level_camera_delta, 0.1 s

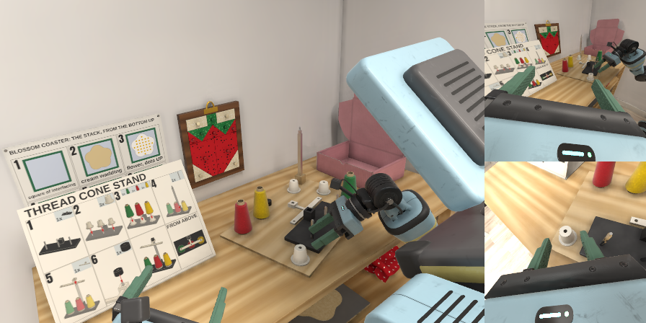R 154 545 716, -77 64 7, 8 0 100, 56. L -119 367 380, 17 7 98, 95 27 -18, 110. Base. Camera 633, -3 40 92, 100 8 0

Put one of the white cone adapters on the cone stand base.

R498502500 B500500500
